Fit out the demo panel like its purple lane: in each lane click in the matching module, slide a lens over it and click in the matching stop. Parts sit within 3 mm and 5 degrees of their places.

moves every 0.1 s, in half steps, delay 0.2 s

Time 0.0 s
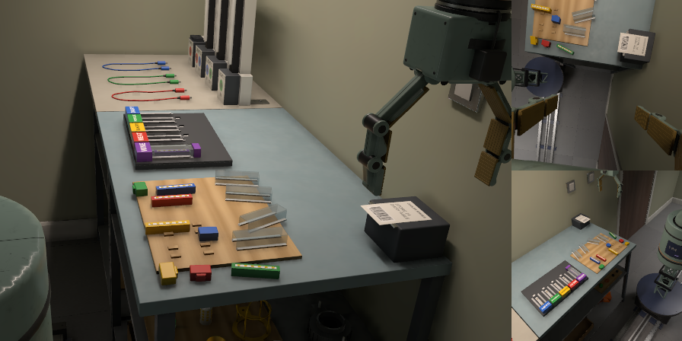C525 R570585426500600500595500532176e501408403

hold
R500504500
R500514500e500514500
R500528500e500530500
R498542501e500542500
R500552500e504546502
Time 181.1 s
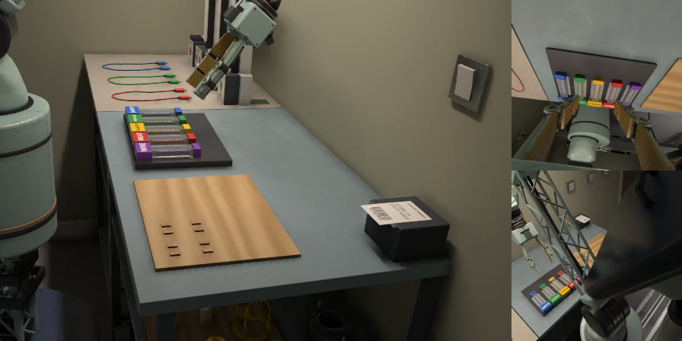C525 R474607604442580483528500404090e449449600

hold
hold
hold
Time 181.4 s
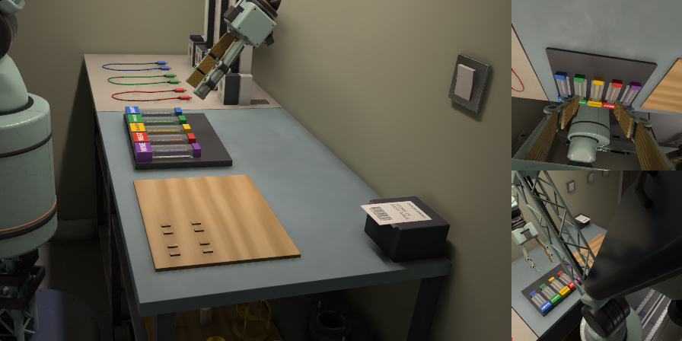C525 R474607604442580483528500404090e449449600

done
